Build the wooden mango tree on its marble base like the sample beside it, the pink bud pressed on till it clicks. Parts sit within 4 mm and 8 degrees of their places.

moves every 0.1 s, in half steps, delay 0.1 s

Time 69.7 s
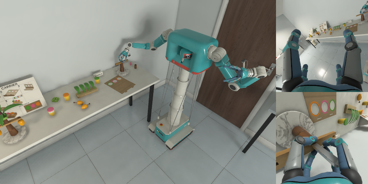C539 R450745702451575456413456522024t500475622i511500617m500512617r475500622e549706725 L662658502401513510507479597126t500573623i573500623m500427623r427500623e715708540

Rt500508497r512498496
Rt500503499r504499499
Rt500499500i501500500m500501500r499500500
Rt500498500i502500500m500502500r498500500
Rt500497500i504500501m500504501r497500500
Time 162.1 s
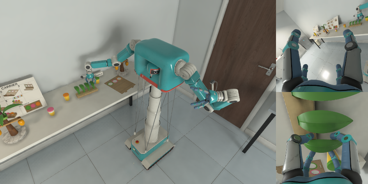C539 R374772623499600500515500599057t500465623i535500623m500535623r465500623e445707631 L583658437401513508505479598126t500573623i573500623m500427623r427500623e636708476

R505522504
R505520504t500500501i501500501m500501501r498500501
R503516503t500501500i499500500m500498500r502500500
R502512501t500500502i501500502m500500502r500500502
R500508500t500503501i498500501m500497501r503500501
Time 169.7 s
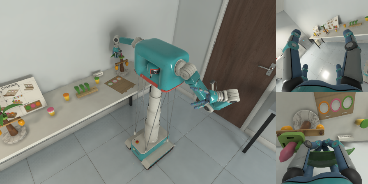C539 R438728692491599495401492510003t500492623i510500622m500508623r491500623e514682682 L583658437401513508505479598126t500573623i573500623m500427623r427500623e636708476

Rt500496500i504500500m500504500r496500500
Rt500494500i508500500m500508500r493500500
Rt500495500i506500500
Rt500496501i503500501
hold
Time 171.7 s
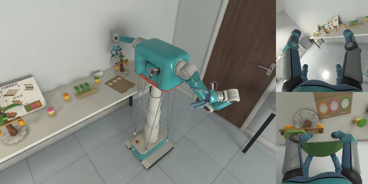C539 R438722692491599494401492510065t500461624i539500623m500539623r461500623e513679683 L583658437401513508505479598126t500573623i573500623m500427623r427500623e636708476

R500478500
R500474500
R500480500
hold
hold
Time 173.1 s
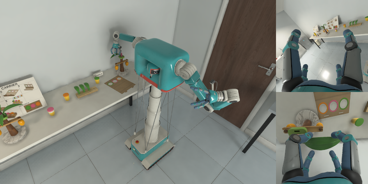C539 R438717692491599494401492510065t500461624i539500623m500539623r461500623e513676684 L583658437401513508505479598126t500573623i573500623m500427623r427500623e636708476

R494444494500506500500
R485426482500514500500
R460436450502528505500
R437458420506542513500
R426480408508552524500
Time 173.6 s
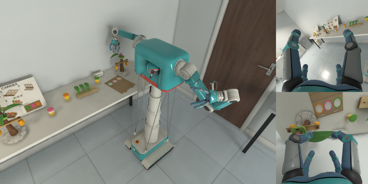C539 R432702684487599498404488525065t500461624i539500623m500539623r460500623e506672686 L583658437401513508505479598126t500573623i573500623m500427623r427500623e636708476

R429494411510554533500
R446500430508544532500
R465502454504530525500
R483502477500516513500
hold
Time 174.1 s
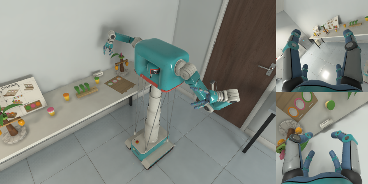C539 R417702666465593513426465557065t500461624i539500623m500539623r460500623e498679684 L583658437401513508505479598126t500573623i573500623m500427623r427500623e636708476

hold
R502498501500500500500
B501500500
B509500500
B523500501
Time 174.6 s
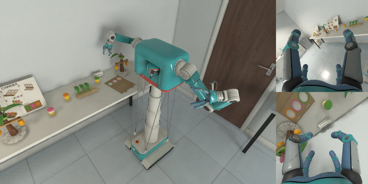C539 R417702666465593513427464558065t500461624i539500623m500539623r460500623e497679683 L583658437401513508505479598126t500573623i573500623m500427623r427500623e635708475

B537500501
B547500502
B552500502
R499498502 B552500503
B546500503
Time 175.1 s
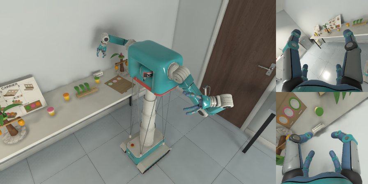C539 R398702651465593513427465558065t500461624i539500623m500539623r460500623e477679667 L565658421401513508505479598126t500573623i573500623m500427623r427500623e616708459

B535500503
B520501502
hold
hold
hold
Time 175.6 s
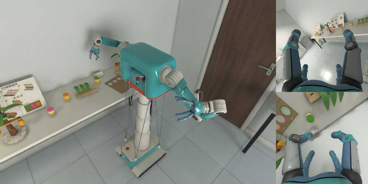C539 R387702642465593513426465557065t500461624i539500623m500539623r460500623e469679661 L556658414401513508505479598126t500573623i573500623m500427623r427500623e609708454

hold
hold
hold
hold
hold
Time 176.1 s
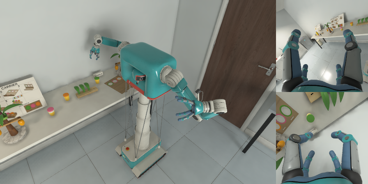C539 R388702643465593513426465558065t500461624i539500623m500539623r460500623e469679661 L556658414401513507505479598126t500573623i573500623m500427623r427500623e609708454

hold
R497500497499502502500 B500500500
R487506483499514508500
R474518465499526515500
R460542450492542516500
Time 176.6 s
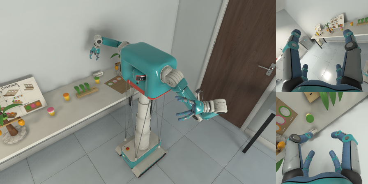C539 R386703640462591515432462563065t500461624i539500623m500539623r460500623e466682660 L556658414401513507505479598126t500573623i573500623m500427623r427500623e609708454

R452564443483552511500
R458578451475554498500
R466584463470552483500e444550459
R475584470469550474500e444522472
R475584474472546471500e446516473
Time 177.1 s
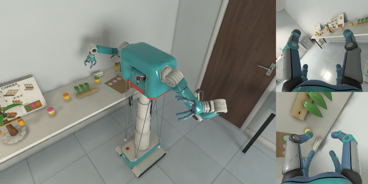C539 R376723628472595513469478593065t500461624i539500623m500539623r460500623e451694650 L556658414401513507505479598126t500573623i573500623m500427623r427500623e609708454

R474588476476546470500
R474594472480544474500
R473598469486540480500
R474596472494536487500
R482576479498522495500
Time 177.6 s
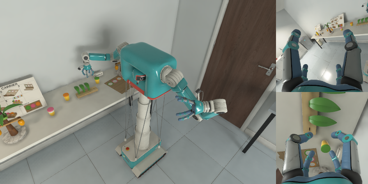C539 R370746621497600501504499600065t500461624i539500623m500539623r460500623e440702640 L556658414401513507505479598126t500573623i573500623m500427623r427500623e609708454

R488552487500508500500
R495526496
R500506500500500500500
R499498502
hold
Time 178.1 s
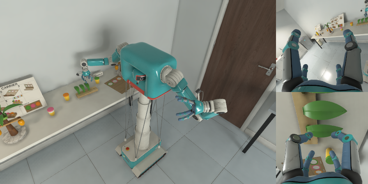C539 R367759617500600500514500599065t500461624i539500623m500539623r460500623e437707633 L556658414401513507505479598126t500573623i573500623m500427623r427500623e609708454

R498500499
R493512495499500502500
R486526491
R483532488
R483534488t500501500i499500500m500499500r501500500
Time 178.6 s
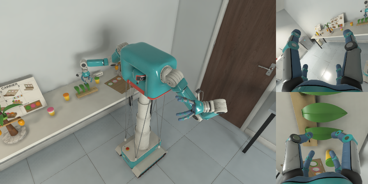C539 R364763616499600500515500599065t500461624i539500623m500539623r460500623e435708630 L556658414401513507505479598126t500573623i573500623m500427623r427500623e609708454

R488532492499502502500t500505499i494500499m500494499r506500499
R495528496t500504500i497500500m500497500r503500500
R502526501t500503499i496500499m500496499r504500499
R504526501t500507499i491500499m500492499r508500499
R504524501t500508498i489500498m500489498r511500498
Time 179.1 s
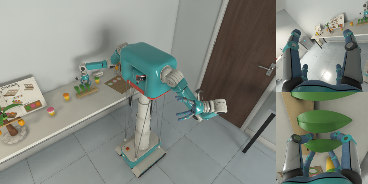C539 R362772615499600500515501599057t500465623i535500623m500535623r465500623e434710626 L556658414401513507505479598126t500573623i573500623m500427623r427500623e609708454

R505522504
R505518504t500500501i502500501m500501501r499500501
R503516503t500501501i498500501m500499501r501500501
R500512500t500500502i500500502m500500502r500500502
R500508500t500504501i497500501m500497501r503500501
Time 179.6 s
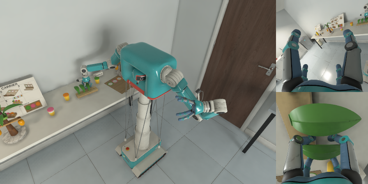C539 R363777615499600500516501599044t500471623i528500622m500528622r471500622e435711625 L556658414401513507505479598126t500573623i573500623m500427623r427500623e609708454

R498506499t500504500i496500500m500496500r504500500
R498504499t500502499i497500499m500497499r503500499
R499502497t500506498i491500497m500492497r508500497
R499500497t500505500i496500500m500496500r504500500
R498500499t500503501
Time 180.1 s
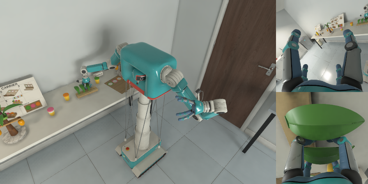C539 R363779615499600500515501599032t500477622i521500622m500522622r478500621e434711624 L556658414401513507505479598126t500573623i573500623m500427623r427500623e609708454

R498500499t500503501i498500502m500499502r501500502
R496498499t500504500i497500501m500497501r503500501
R495498496t500505500i496500500m500496500r504500500
Rt500504500i496500500m500495500r505500500
Rt500503499i495500498m500495498r505500498
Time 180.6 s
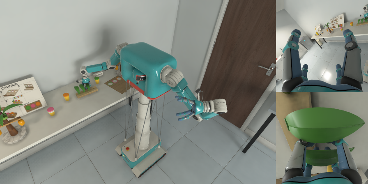C539 R362780614499600500515501599022t500483623i518500623m500518623r482500623e433711623 L556658414401513507505479598126t500573623i573500623m500427623r427500623e609708454

Rt500503500i497500500m500497500r503500500
Rt500504500i495500500m500495500r504500500
Rm500497501
Rt500504500i495500500m500496500r504500500
Rt500505500i495500500m500495500r505500500
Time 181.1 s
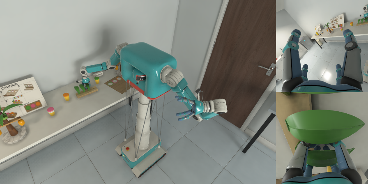C539 R362780614499600500515501599012t500488623i512500623m500513623r487500623e433711623 L556658414401513507505479598126t500573623i573500623m500427623r427500623e609708454

Ri495500500m500495500
Rt500505500i495500500m500495500r505500500
Rt500501500i498500499m500498499r502500499
Rt500504497i493500495m500494496r507500496
Rt500507495i488500492m500489493r511500493
Rt500509495i487500492m500488493r512500493
Rt500507496
Ri489500494m500490495r510500495
hold
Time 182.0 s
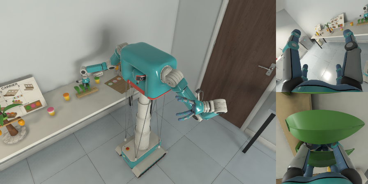C539 R362780614499600500515501599000t500494622i507500622m500507622r493500622e433711623 L556658414401513507505479598126t500573623i573500623m500427623r427500623e609708454

hold
hold
hold
R502496501
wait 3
R500486500i489499494r509499495
R500470500i489499494r509499495
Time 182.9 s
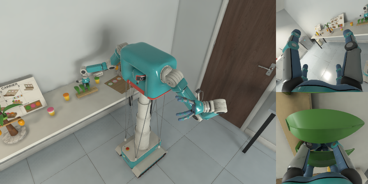C539 R362779614499600500516501599000t500494622i507500622m500507622r493500622e433711624 L556658414401513507505479598126t500573623i573500623m500427623r427500623e609708454

R501444503t500507496i489499494r509499495
R504418506i489499494r509499495e504478535
R513398517502500501500i489499494r509499495
R521388531503498503500i489499494m501490494r509499495
R530388540506498506500i489499494m501490494r509499495
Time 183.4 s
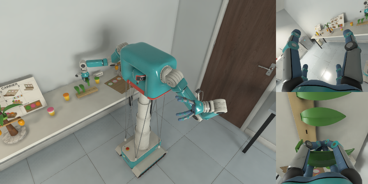C539 R365756618497600501515499599000t500494622i507500622m500507622r493500622e437706634 L556658414401513507505479598126t500573623i573500623m500427623r427500623e609708454

R537390547511500510500i489499494r509499495
R538392547516500516500i489499494m501491495r509499495
R538394549522500523500i489499494m501491495r509499495e551444567
R538394549528498529500i489499494m501491495r509499495e557436567
R540396548531498532500i489499494m501491495r509499495e562450552
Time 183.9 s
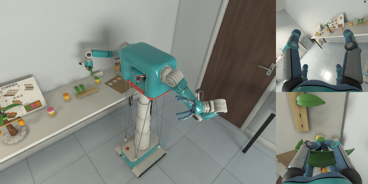C539 R374730630482597516515487598000t500494622i507500622m500507622r493500622e447697647 L556658414401513507505479598126t500573623i573500623m500427623r427500623e609708454

R542398551534500535500i489499494m501491495r509499495e569464539
R544404556534500535500i489499494m501491495r509499495e579468534
R553420567529498531500i489499494m501491495r509499495e596476523
R561438579525498526500i489499494m501491495r509499495e612496506
R568460590516500514500i488499494m501491495r509499495
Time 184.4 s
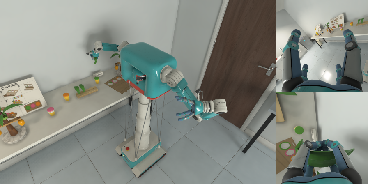C539 R388703649451576543522464590000t500494622i507500622m500507622r493500622e474686658 L556658414401513507505479598126t500573623i573500623m500427623r427500623e609708454

R570478597507500505500i488499494m501491495r509499495e606518476
R569490599496500492500i488498494m501491495r509498495e582530467
R569498599487500483500i488498493m501491495r509498495e551518476
R569500599478498473500i488498493m501491495r509498495e534482501
R570500601471498467500i488498493m501491495r509498495
